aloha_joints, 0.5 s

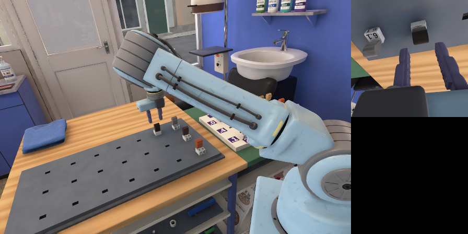R joints -6 62 -61 87 35 78 131, 580 -265 98, 0 0 -100, 64 77 0, 34. Torso joints 572. Base. Camera 178 362 495, 41 -78 -48, -91 -41 -10
[-0.098, 1.077, -1.064, 1.510, 0.612, 1.368, 2.290, 0.47, 0.572, 0.000, 0.000, 0.000]

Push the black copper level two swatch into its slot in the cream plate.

[-0.090, 1.140, -1.029, 1.526, 0.700, 1.297, 2.282, 0.47, 0.572, 0.000, 0.000, 0.000]
